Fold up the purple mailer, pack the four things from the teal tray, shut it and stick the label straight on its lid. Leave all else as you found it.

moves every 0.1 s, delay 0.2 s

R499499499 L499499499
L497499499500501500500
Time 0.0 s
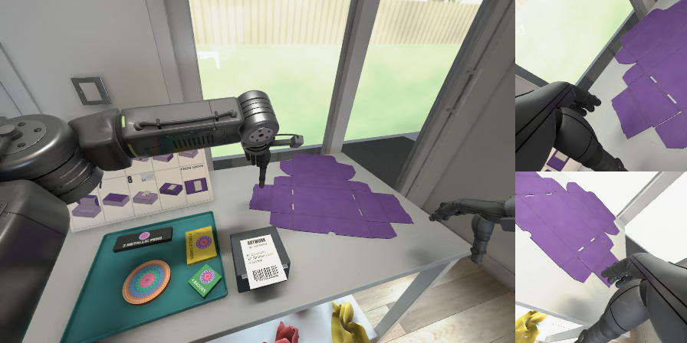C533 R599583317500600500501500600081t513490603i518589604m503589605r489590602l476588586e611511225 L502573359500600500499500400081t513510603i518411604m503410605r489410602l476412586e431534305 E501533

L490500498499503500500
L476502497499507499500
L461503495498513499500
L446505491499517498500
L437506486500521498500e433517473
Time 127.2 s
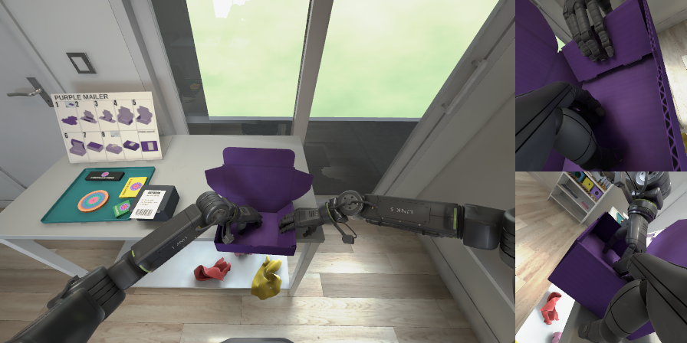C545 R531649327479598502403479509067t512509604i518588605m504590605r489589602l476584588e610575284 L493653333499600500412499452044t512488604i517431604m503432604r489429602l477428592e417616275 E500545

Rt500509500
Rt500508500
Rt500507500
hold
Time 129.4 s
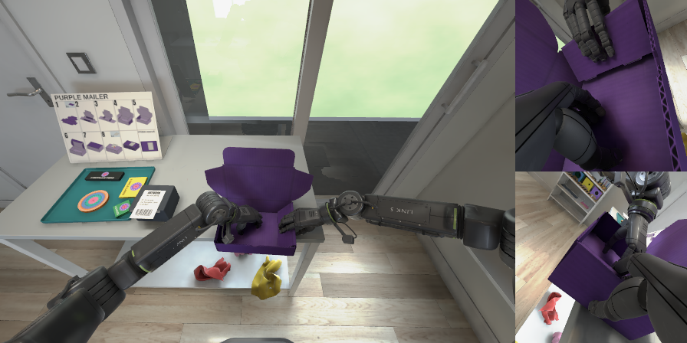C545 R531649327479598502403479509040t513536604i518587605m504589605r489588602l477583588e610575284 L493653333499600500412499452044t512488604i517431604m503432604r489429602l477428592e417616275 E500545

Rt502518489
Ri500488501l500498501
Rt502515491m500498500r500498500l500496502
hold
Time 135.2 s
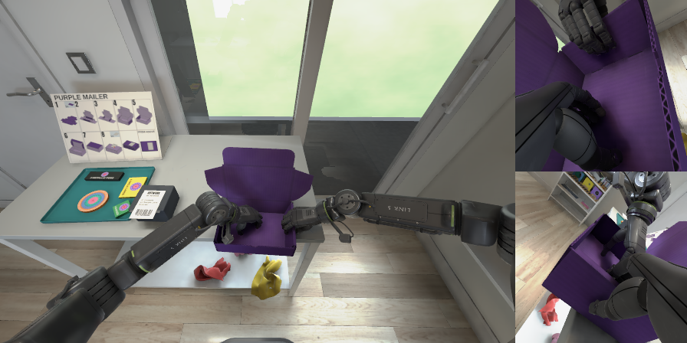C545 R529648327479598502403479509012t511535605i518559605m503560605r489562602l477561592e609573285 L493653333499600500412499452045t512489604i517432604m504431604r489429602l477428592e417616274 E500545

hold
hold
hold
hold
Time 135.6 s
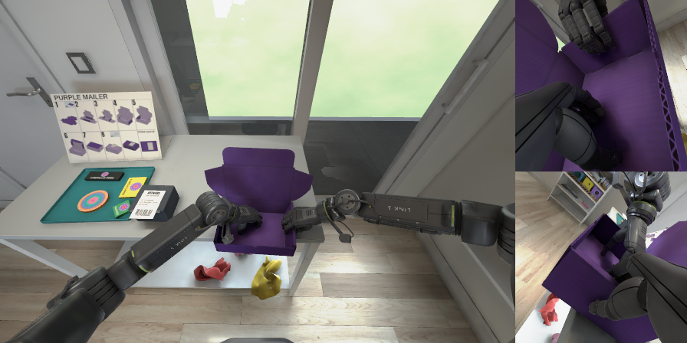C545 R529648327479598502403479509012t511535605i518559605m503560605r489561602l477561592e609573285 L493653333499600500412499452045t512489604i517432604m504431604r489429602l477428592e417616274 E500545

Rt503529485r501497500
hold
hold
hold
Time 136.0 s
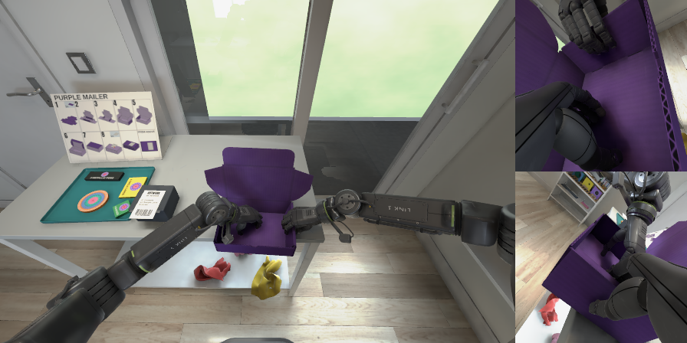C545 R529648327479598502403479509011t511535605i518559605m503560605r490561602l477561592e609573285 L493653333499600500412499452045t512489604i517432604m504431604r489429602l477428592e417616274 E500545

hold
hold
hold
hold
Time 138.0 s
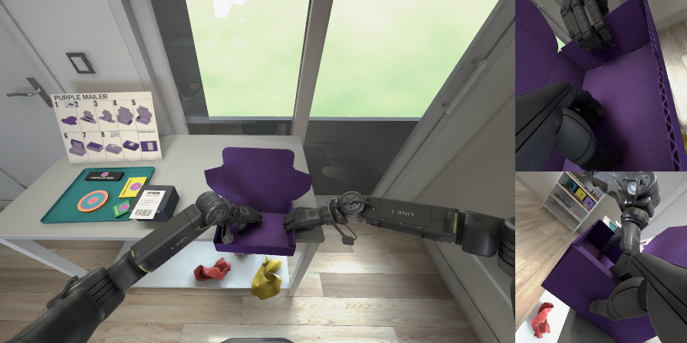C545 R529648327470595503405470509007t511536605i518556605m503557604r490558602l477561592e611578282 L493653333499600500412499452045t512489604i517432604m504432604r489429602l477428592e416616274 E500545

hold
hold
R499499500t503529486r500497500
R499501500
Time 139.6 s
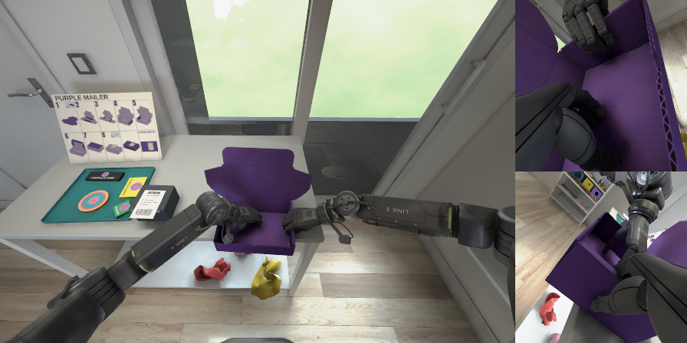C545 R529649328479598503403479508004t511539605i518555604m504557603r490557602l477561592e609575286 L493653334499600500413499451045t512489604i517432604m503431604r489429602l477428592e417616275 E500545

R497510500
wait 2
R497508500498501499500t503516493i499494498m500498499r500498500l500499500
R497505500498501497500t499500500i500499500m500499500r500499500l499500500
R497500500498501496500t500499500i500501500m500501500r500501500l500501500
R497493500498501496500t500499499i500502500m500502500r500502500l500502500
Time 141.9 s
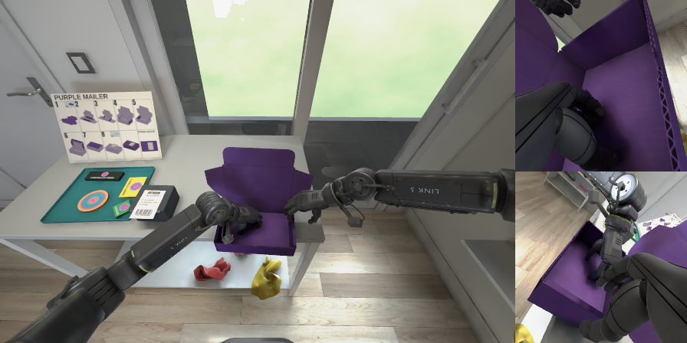C545 R534628327490599503402489519046t513512604i518569605m504571605r490569602l477571592e612555285 L493653333499600500412499452045t512488604i517431604m504431604r489429602l477428592e417616274 E500545

R538496542504502514500t500503500i500495500m499495500r500495500l499495500
R524499555503499510500t500503500i500495500m500495500r500495500l499495500 L498510499
R512500561502497506500t500503500i500495500m500495500r500495500l500495500
R502500559501496504500t500503500i500495500m500495500r500495500l500495500
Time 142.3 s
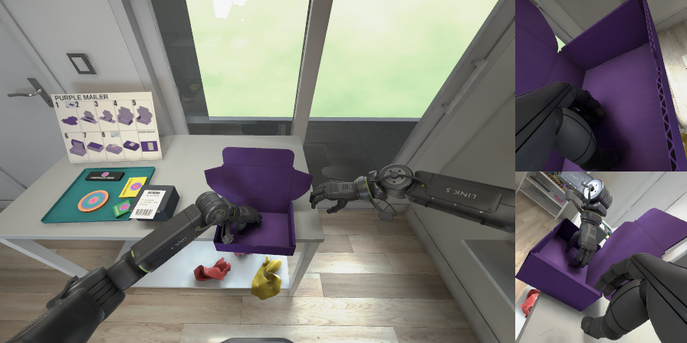C545 R549625337472596508407471524036t513516604i518563605m503565605r490563602l477565592e620562273 L492653333499600500412499452045t512489604i517432604m503431604r489429602l477428592e416616275 E500545

R489500549501496502500t500503500i500495500m500495500r500495500l500495500
R476500535t500503500i500495500m500495500r500495500l500495500
R463500518501499500500t500504500i500495500m500495500r500495500l500495500
R460501502i500495500m500495500r500495500l500495500
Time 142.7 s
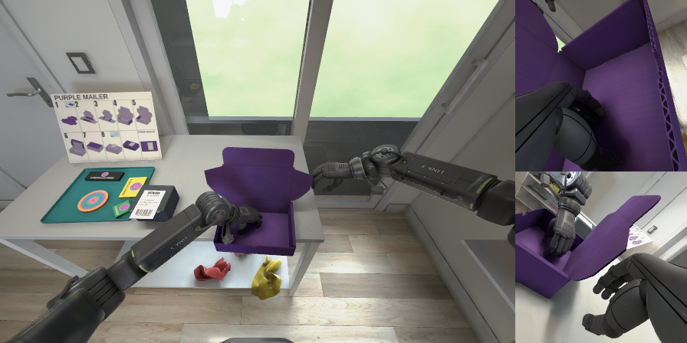C545 R549625356467594507408466519027t513519604i518557605m503559605r490557602l477559592e611568285 L493653333499600500412499452045t512489604i517432604m504432604r489429602l477428592e417616274 E500545

R469501485t500504500i500495500m500495500r500495500l500495500
R483501474501501501500t500504500i500494500m500495500r500495500l500495500
R493501467501502502500t500504500m500495500r500496500l500496500
R495501465500504503500t500504500m500495500
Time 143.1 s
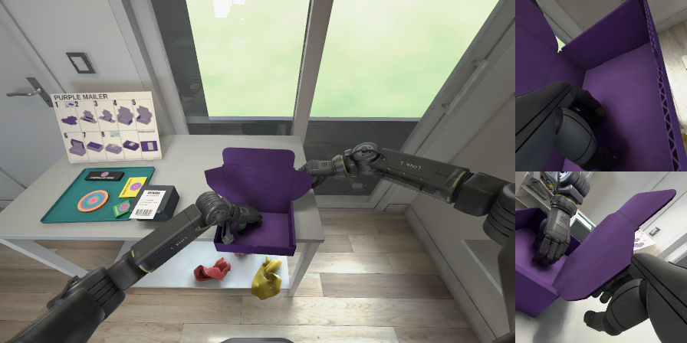C545 R538625356467594507408466519017t513523604i518551606m503553605r490551602l477552592e606568290 L493653333499600500412499452045t512489604i517432604m504431604r489429602l477428592e417616274 E500545

R493502466500508504500t500504500
R490502469501513504500t500504500
R485501473501517504500t500504500
R481500478502520504500t500504499i500499500m500499499
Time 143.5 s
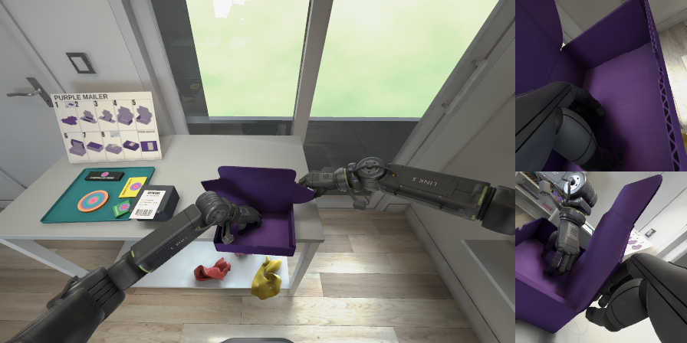C545 R536626345464593511411463525007t513528604i517546605m503548605r490548602l477549592e613567283 L493653333499600500412499452045t512489604i518432604m504432604r489429602l477428592e417616274 E500545

R477499485502521505500t501510497i500497499m500497499
R474499490502522505500t500501500i501506502m500501500e490471518
R474498496502522504500i501509503m500501501e483471527
R476499501502523502500i501510503m500503501e480480528
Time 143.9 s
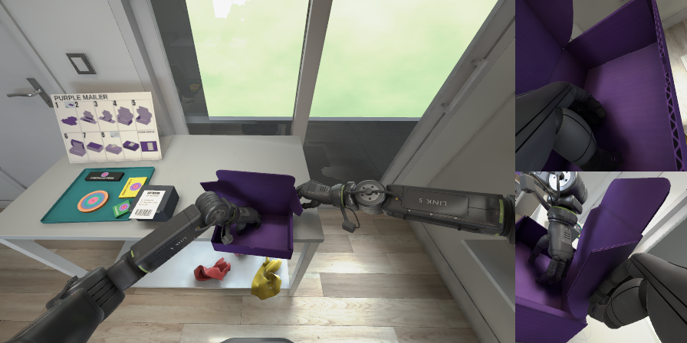C545 R530626339463590522422457545000t513532604i517540603m503546605r490548602l477549592e616563279 L492653333499600500412499452045t511492604i518435604m504434604r489429602l477428592e416616274 E500545

R477500505502523501500i501509502e479494526
R479500509502522500500m500504501e479507523
R479500512502522500500i501506501m500505501e478516522
R480500515502522499500m501505502e477518522
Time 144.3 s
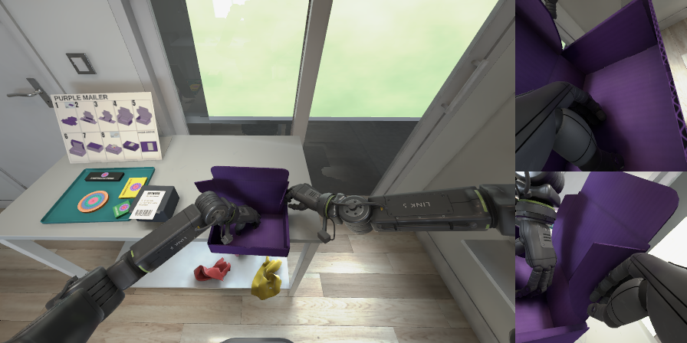C545 R523625340467588534441452565001t513531604i518546605m503544604r490548602l477549592e611557286 L492654333499600500413499451045t511494604i516439604m503435604r489429602l477428592e416616274 E500545

R483501518502523499500e474514524
R488501518502521499500m501502501
R492501513i500501500
R496501507501506500500m500501500
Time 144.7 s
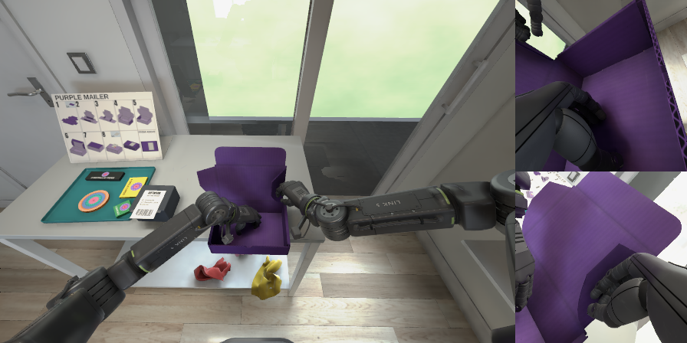C545 R518625345477587544460451577005t513531604i518550606m503548606r490548602l477549592e604563293 L492654333499600500413499451045t511493604i516437604m503434604r489429602l477428592e417616274 E500545

hold
Ri500500501
hold
Ri499499500
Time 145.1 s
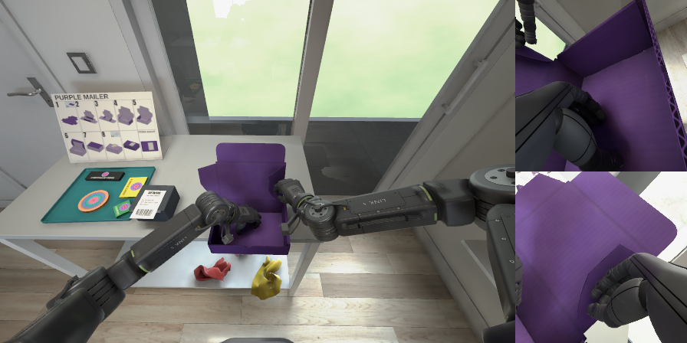C545 R517625347481586546467450580004t513531604i518549606m504547605r490548602l477549592e600564297 L492654333499600500413499451045t511493604i516437604m503434604r489429602l477428592e417616274 E500545

hold
Ri500499499
hold
Ri500499500
Rm500503501
Rm500503502
hold
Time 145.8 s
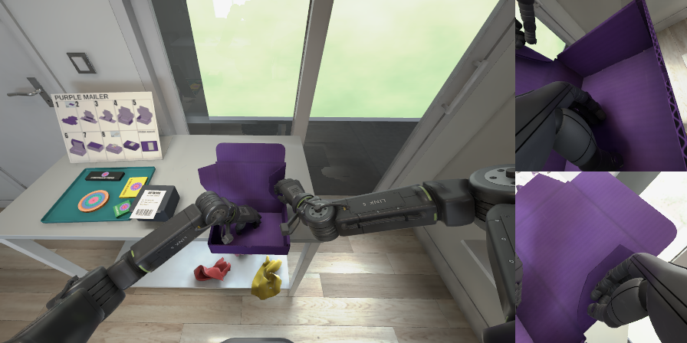C545 R517625348481586547467450580003t513531604i517548606m504546605r490548602l477549592e600565297 L492654333499600500413499451045t511493604i516437604m503434604r489429602l477428592e417616274 E500545

Rm499504502
hold
hold
Rm500503501
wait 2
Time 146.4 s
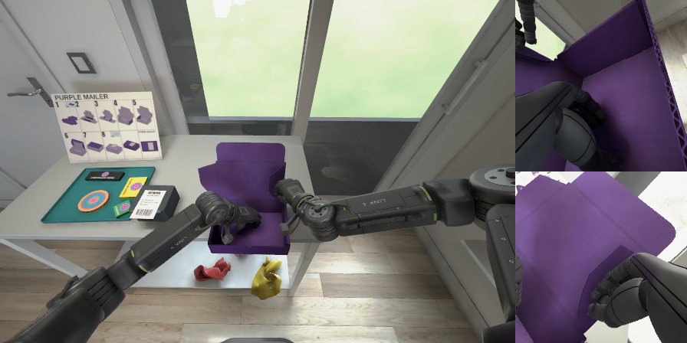C545 R517625348481586547467450580003t513531604i517547606m503547605r490548602l477549592e600565297 L492654333499600500413499451045t511493604i516437604m503434604r489429602l477428592e417616274 E500545

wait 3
Rm500503500
hold
hold
R494499491497499498500
R489498480494497497500
R487497472491493495500e494487505
R488498470489489494500e496481504
R491498472488487493500m501501501e499476503
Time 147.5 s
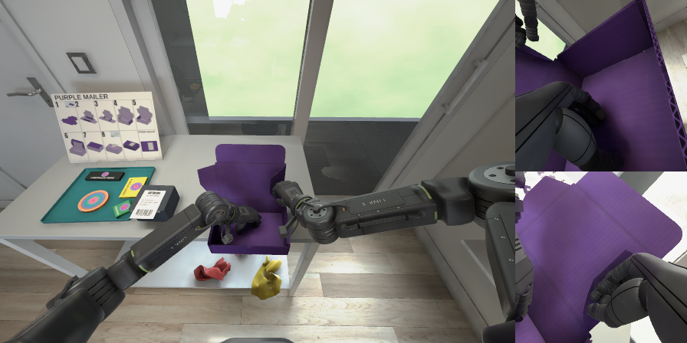C545 R515625343482589543465454581004t513531604i517547606m503548605r490548602l477549592e599564297 L492654333499600500413499451045t511493604i516437604m503434604r489429602l477428592e417616274 E500545

R494499475487486493500e499474501
R495500478487486493500
R496501482488486493500m500498500
R497500489492490495500m499498499e498485501
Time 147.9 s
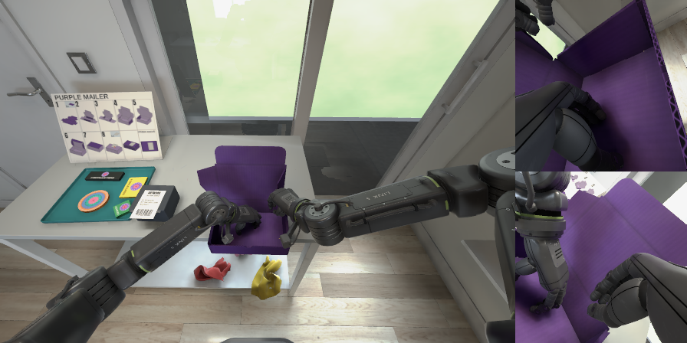C545 R512625333484595527449469580004t513531604i517547606m504550606r490548602l477549592e599557298 L492654333499600500413499451045t511493604i516437604m503434604r489429602l477428592e417616274 E500545

hold
hold
R501500500
hold
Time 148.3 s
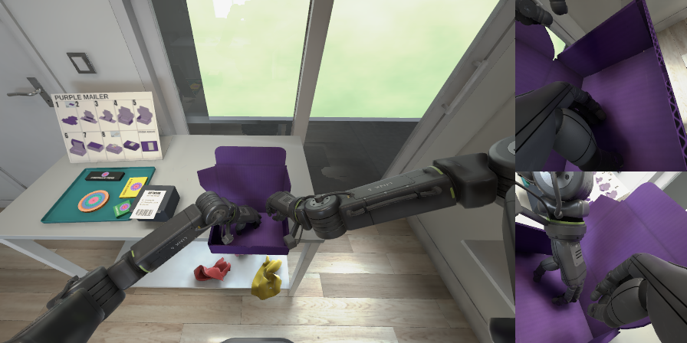C545 R511625329487598517439479577003t513531604i517547606m503548605r490548602l477549592e598551299 L493654333499600500413499451045t511493604i516437604m503434604r489429602l477428592e417616274 E500545

hold
hold
hold
R501501500
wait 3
R511500497500493500500e514501489
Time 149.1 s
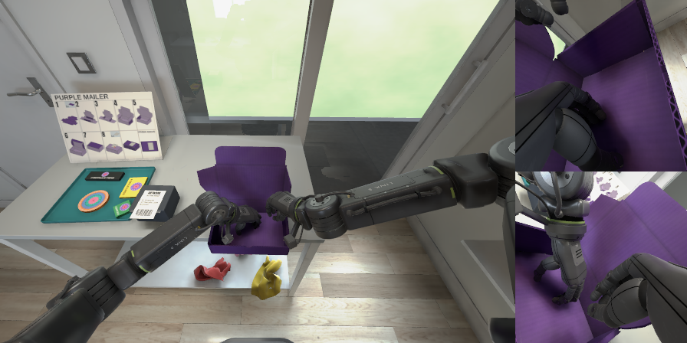C545 R511625328487598517439479577003t513531604i517547606m503548605r490548602l477549592e598551299 L492654333499600500413499451045t511493604i516437604m503434604r489429602l477428592e417616274 E500545

R521499495501485500500e526501478
R528499494501480501500e535498470
R529499495501479502500e531497470
R529500499502479504500e524492474
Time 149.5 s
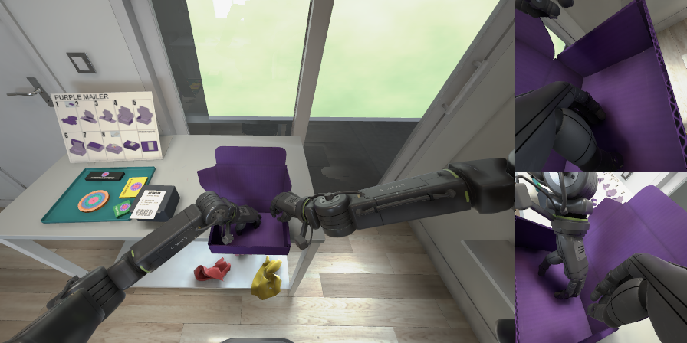C545 R516625327486598516431478570003t513531604i517547606m503548605r490548602l477549592e602551295 L493654333499600500413499451045t511493604i516437604m503434604r489429602l477428592e417616274 E500545

R529500506503479506500e516490480
R529501516504481508500
R527502525505483510500
R517503532505487510500
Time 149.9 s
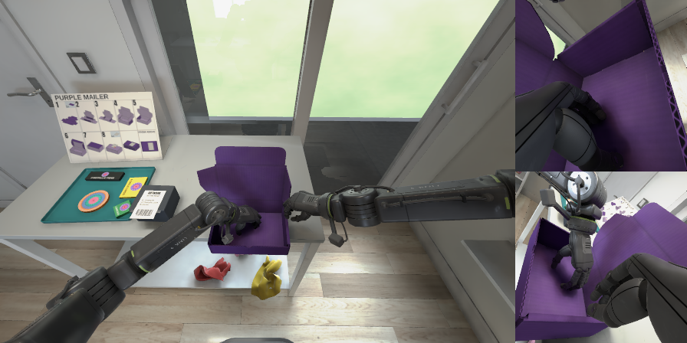C545 R525625328477596514417473549003t513531604i517547606m503548605r490548602l477549592e611549286 L492654333499600500413499451045t511493604i516437604m503434604r489429602l477428592e417616274 E500545

R504504533504492508500
R489503524503501506500
R479502513502510504500
R476501502502517504500
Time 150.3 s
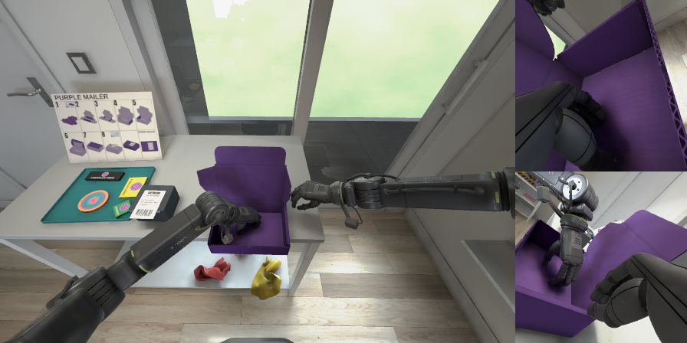C545 R530626339464592515415461535003t513531604i517547606m503548605r490548602l477549592e612551286 L492654333499600500413499451045t511493604i516437604m503434604r489429602l477428592e417616274 E500545

R477500497502520503500
R479499497502521503500
R481499500503522503500
R483499503503522503500
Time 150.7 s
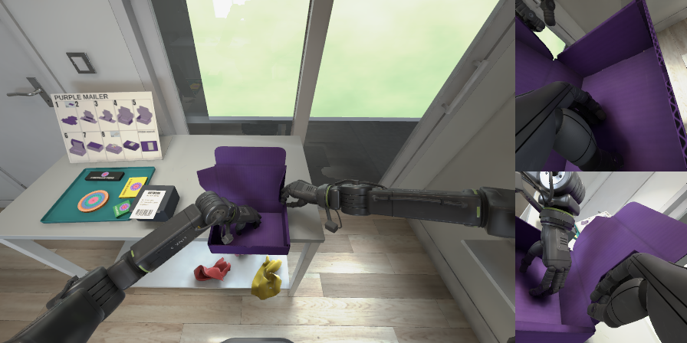C545 R521626340464590524424457549003t513531604i517547606m503547605r490548602l477549592e612563285 L492654333499600500413499451045t511493604i516437604m503434604r489429602l477428592e417616274 E500545

R484498506503523503500m501500501
R485498509503522502500
R485498513503522502500
R487499516503522502500m500502501
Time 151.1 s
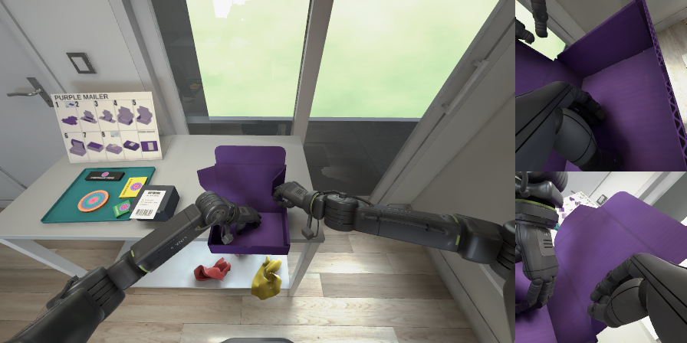C545 R516626342469588535441453566003t513531604i517547606m504546605r490548602l477549592e611580281 L492654333499600500413499451045t511493604i516437604m503434604r489429602l477428592e417616274 E500545

R489499517502522502500m500503501e474523512
R493499512502516501500m500504501
Rm499504501
Rr499501500
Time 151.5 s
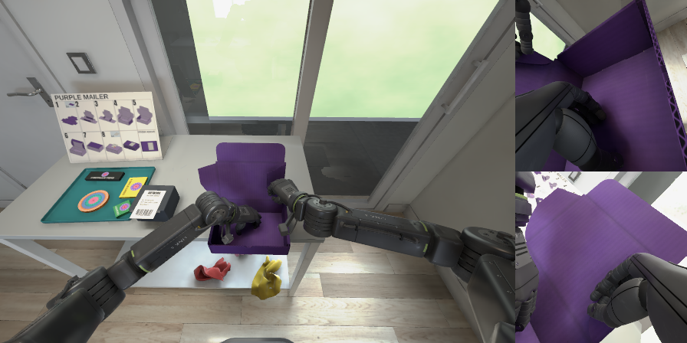C545 R512626348477587544460451577002t513531604i517547606m504545605r490547602l477549592e603591284 L492654333499600500413499451045t511493604i516437604m503434604r489429602l477428592e417616274 E500545

Rm499503501
R500500500r499501500
hold
Rm500503501
hold
Rr500502501
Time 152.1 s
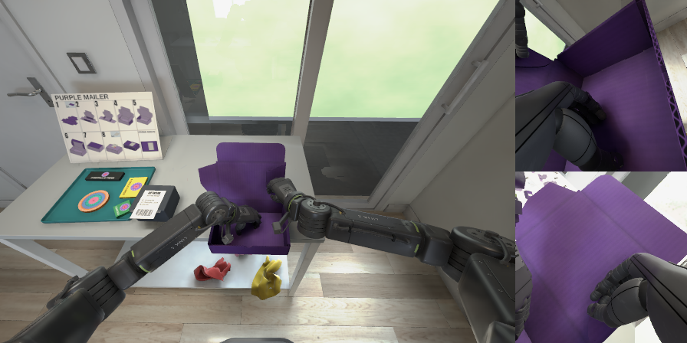C545 R511626349480586546464450578003t513531604i517547606m503547605r489547602l477549592e600593285 L492654333499600500413499451045t511493604i516437604m503434604r489429602l477428592e417616274 E500545

hold
hold
hold
Rm500502500r501501500
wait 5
Rr499500500
hold
hold
hold
Rm500501501
hold
hold
Rm500501501
hold
R499500499499500500500
R494499490497499499500
R489498479494497497500
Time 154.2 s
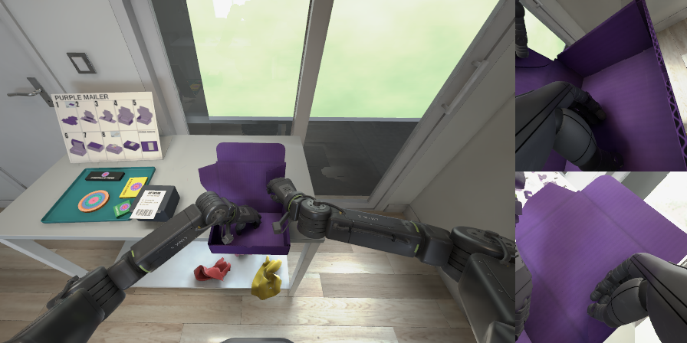C545 R511625349480586546464450578003t513531604i517547606m503548606r489548602l477549592e600593285 L492654333499600500413499451045t511493604i516437604m503434604r489429602l477428592e417616274 E500545

R489498471491493495500
R491497469489489494500
R494498471488487493500
R496499474488486493500m500500499e506477509
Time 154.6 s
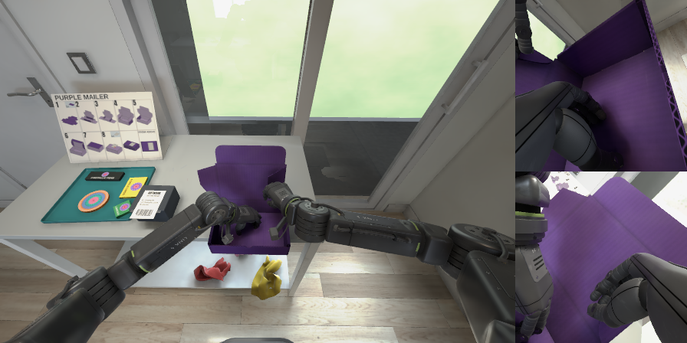C545 R508625341481590539458457580004t513531604i517547606m503548606r489548602l477549592e600592286 L493654333499600500413499451045t511493604i516437604m503434604r489429602l477428592e417616274 E500545

R497500478488486492500m500499499e503476511
R498500482488486492500
R499500488
R500500494495495497500
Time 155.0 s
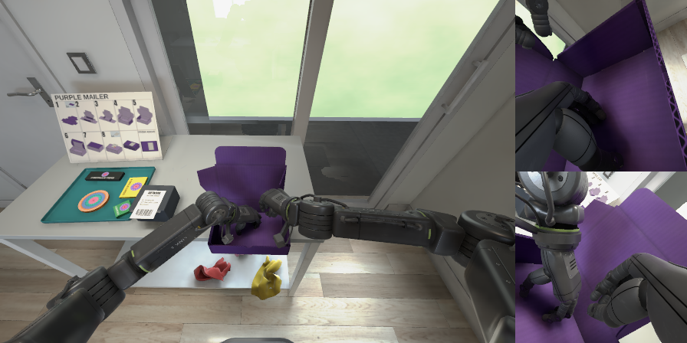C545 R506625332484596523442472576004t513531604i517547606m503548605r489548602l477549592e601585289 L492654333499600500413499451045t511493604i516437604m503434604r489429602l477428592e417616274 E500545

R500500498
hold
hold
hold
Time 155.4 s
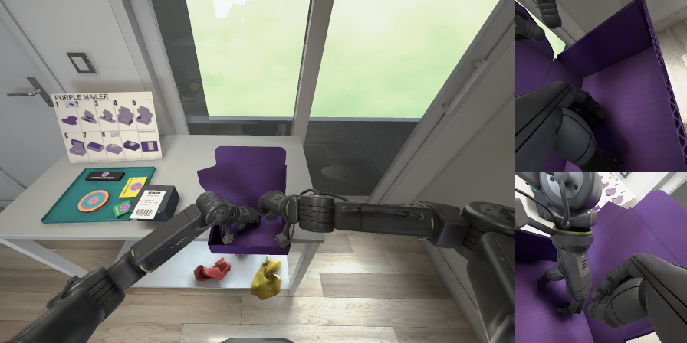C545 R506625329487598516436479574003t513531604i517547606m503547605r489548602l477549592e601581291 L492654333499600500413499451045t511493604i516437604m503434604r489429602l477428592e417616274 E500545

Rt500496500i500504500m500504500r500504500l500505500 L492490496500502498500t501495500i501498501m500501501r500510500l500510500
Rt500490500i500510500m500510500r500510500l500507500 L483470495501504496500t502485499i501503501m500504501
Rt500485500i500514500m500513500r500514500l500511500 L475451495503505494500t502475496i500511499m501508499
Rt500482500i500517500m500516500r500517500l500516500 L470444494503505493500t503469491i500517497m501510498r500504500l500504500
Rt500486500i500514500m500513500l499514500 L460452491503506492500t500504501i500499501m500501501l500502500
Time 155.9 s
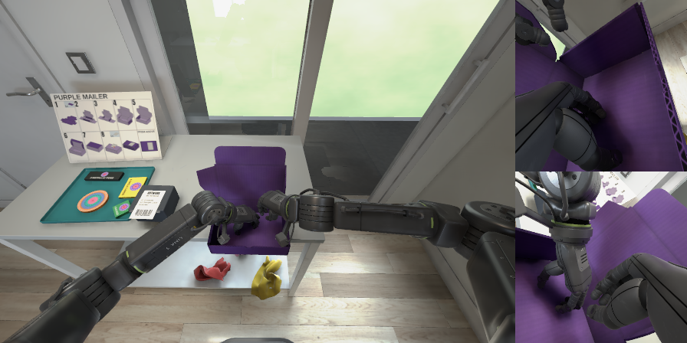C545 R506625329487598516436480574011t513528604i517551605m503551605r489552602l477553592e601581290 L490650332501600500412501453040t512487604i517435605m503434605r489436602l477436592e414615273 E500545

R499501499500499500500m500509500r500508500l500510500 L450462490503506492500t499508503i501499501m500503501r500506500l500505500e453473479
R496507501497495497500 L442472489503506491500t498509505i500499502m500502501r500506500l500505500
R492514503494490493500l501503500 L438478491503506491500m500505500r500506500l500505500
R489521504492487491500 L437485503503509491500t500497500i500504500m500505500r500506500l500505500
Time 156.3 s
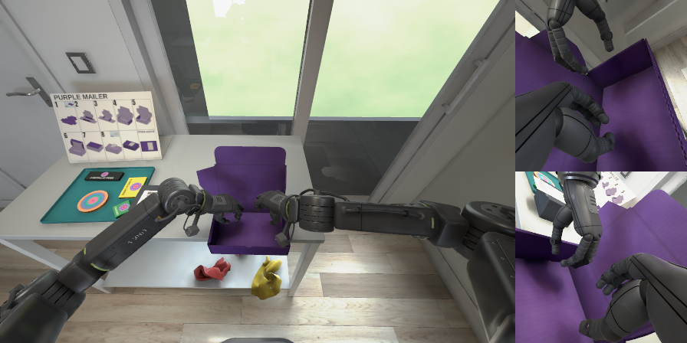C545 R506625329487598516436479574045t513510604i517569606m503568605r489568602l476569592e601581290 L477633329510599504409511459020t513474603i517443605m504440605r489441602l477440592e400607268 E500545

R488527504491486491500 L439492518503511491500t500495500i500505500m500504500r500506500l500505500
R490535505493487492500 L442498532503513491500i500505500m500505500r500505500l500505500
R492542506495489494500 L448501537502513491500t500496500i500505500m500505500l500504500
R494544505496491495500 L465501527502510494500t500497500m500505500
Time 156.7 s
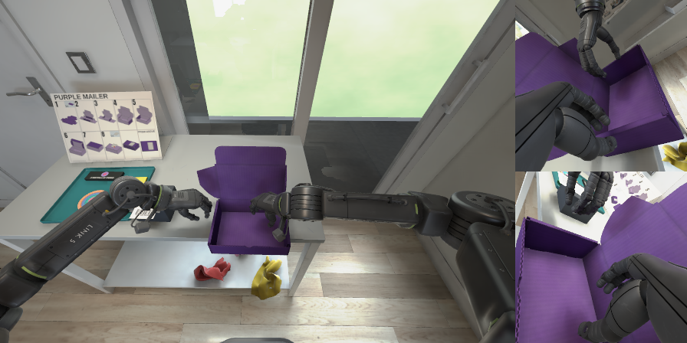C545 R503632330494600506425492565048t513509604i517570606m503569605r489570602l477572592e596579296 L456627330521598506407522469014t513473604i518448605m504446605r489449603l477446592e387598260 E500545

R495540504497494497500e482511506 Lt501495499i500504499m500501500
R497532501499496498500e486509504 L496499502t502483493i500509496m500503498
R499524499 Lt500497499i500502500m500501500
R501514499 Lt501493497i500504499m500503499
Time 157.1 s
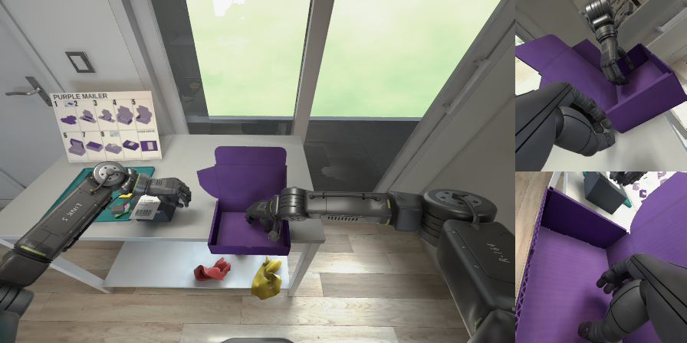C545 R500647331501600499417501556048t513509604i517570606m503569605r489570602l477572592e589582298 L442628340530595505407531482004t513469604i518453605m504451605r489452603l477450592e390598264 E500545

Lt502488495i499508497m500504499
Lt500505502i500498501m500500501
Li500498501
hold
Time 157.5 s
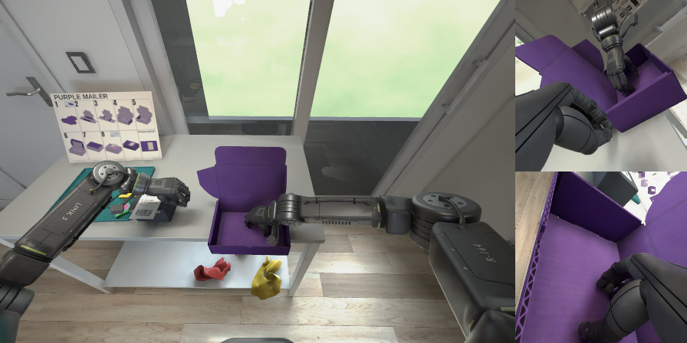C545 R500653332502600499416502554048t513509604i517570606m503569605r489570602l477572592e587585299 L442628340530595505406530482000t513462602i518455605m504454604r489452603l477450592e390598264 E500545

hold
hold
R501499498 L502499499
hold
hold
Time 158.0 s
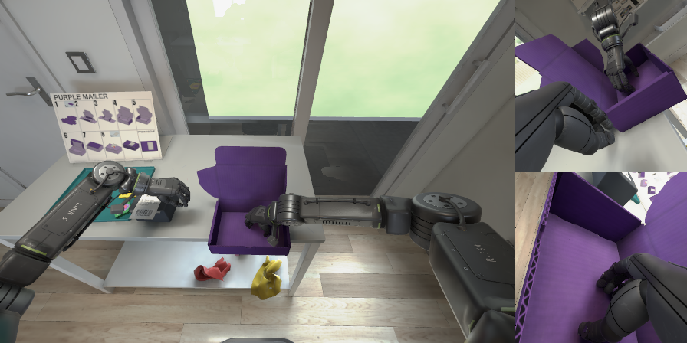C545 R500653332502600499416502555048t513509604i517570606m503569605r489570602l477572592e587585299 L442628340530595505406530482003t513468604i518453606m504453605r489452603l477450592e390598264 E500545

hold
L501499499
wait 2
R500501499
R500504499
R501505499
hold
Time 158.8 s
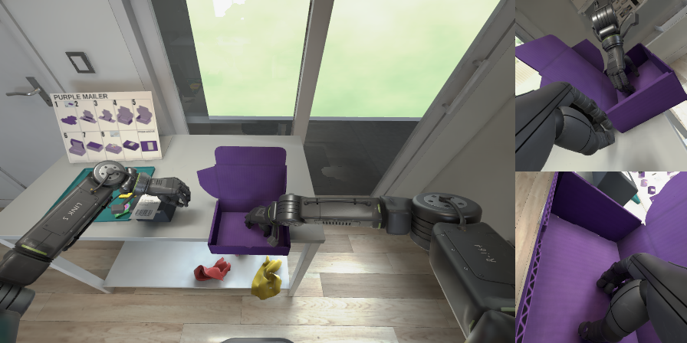C545 R500653332502600500416502555048t513509604i517569605m503569605r489570602l477572592e587585299 L442628340530595505406530482003t513468604i518453606m504453605r489452603l477450592e390598264 E500545

Rm500501500
Ri501501500
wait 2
R501505499m500501501 L501500520500502499500e507492522
R501507499 L501500541500503498500e516485543
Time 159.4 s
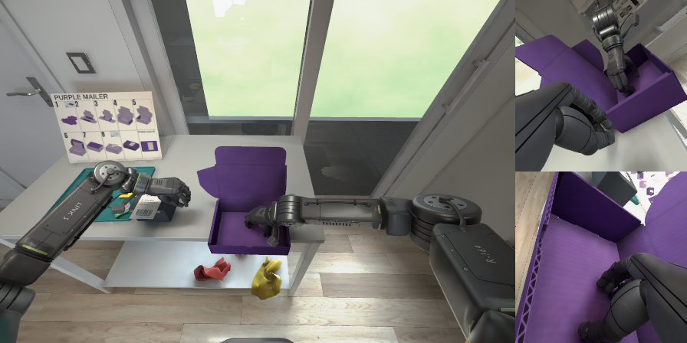C545 R500653332501600500416501555048t513509604i517569605m503569605r489570602l477572592e587585299 L442628340530595505406530482003t513468604i518453606m504453605r489452603l477450592e390598265 E500545

R501509499 L502500557500504498500e526479558
R501510499 L504500559501504498500e533476559
Rm500502501 L511499550501503499500e535478552
Ri501502501 L520498538501502500500
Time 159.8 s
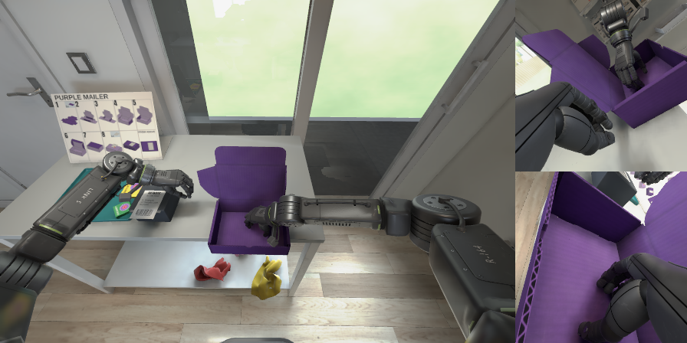C545 R500653332500600501416500555048t513509604i518569605m504569605r489570602l477572592e587586299 L443628352532595504407532485003t513468604i518453606m504453605r489452603l477450592e394594277 E500545

R502510498m500503501 L532499520501501500500
Rt499501500i501503501 L538500505
L532501488
Rm500504502 L519501476
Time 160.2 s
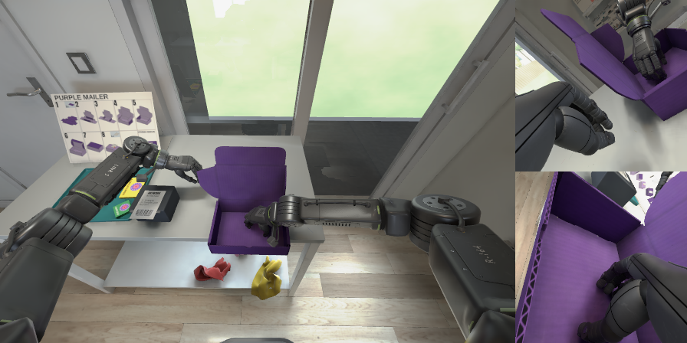C545 R499654332500600501416500555048t513508604i518568605m504568605r489570602l477572592e587586299 L448628366534594503407534488003t513468604i518453606m504453605r489452603l477450592e406588292 E500545

Ri501503501 L508500468501500499500
Rt499500501 L502500464500500498500
Rm499504501 L501501464500496497500
Ri501504500 L502502465500492496500
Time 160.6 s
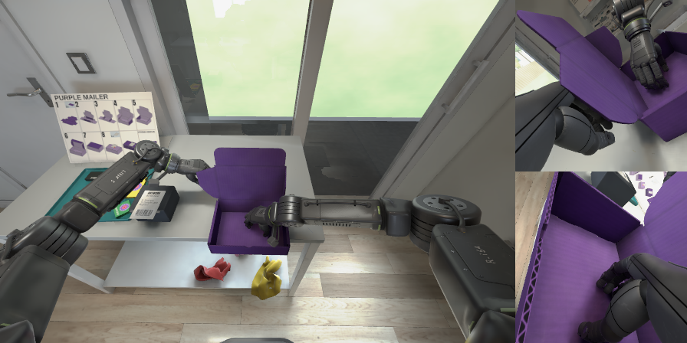C545 R499653333500600501416499555048t513509604i518569605m504569605r489570602l477572592e587586299 L457628360533594504407534488003t513468604i518453606m504453605r489452603l477450592e402591287 E500545

L506501468501488496500
Rt499500500 L510501470501485496500i500499500
Rm499505501 L514501473501482496500
Ri500505500 L518500478501480496500
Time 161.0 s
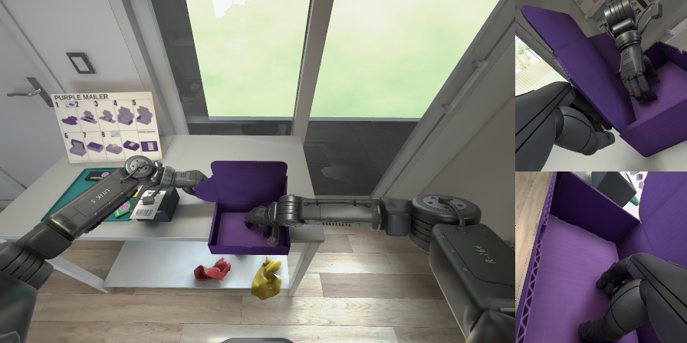C545 R500653332500600500416500555047t512509605i518568605m503569605r489570602l477572592e587586299 L458629348536593508409537481002t513468604i517454605m504453605r489452603l477450592e392592275 E500545

Ri500506500 L520500485501479496500i501497500
R502511500 L522500492502479496500m500499500
L524499496502480497500i500499500e500504495
Ri501507501m500506502 L528497499503483497500i500501500m500496501e517537487
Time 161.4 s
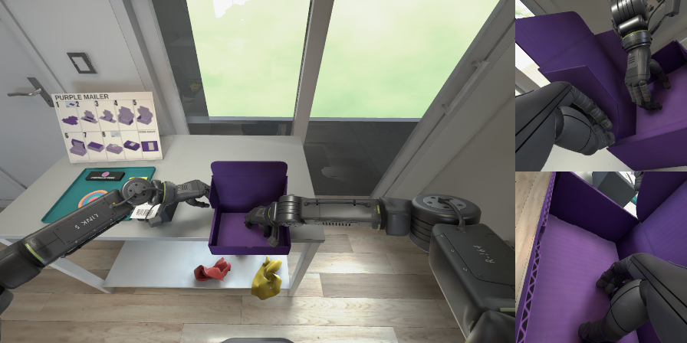C545 R500654332501600500416500554048t512508605i518568605m503569605r489570602l477572592e587586299 L463629341537591518418541460002t513468604i518453605m503455605r489452603l477450592e386590266 E500545

Rt501502500 L525497504503483497500m500495501e542573474
Rm500506502 L518499509503479498500e566592464
Rt500501499i500507500 L510502514502476498500m500496501e580585465
Rt500501499i500507500m500506501 L508503518501475499500e585567473
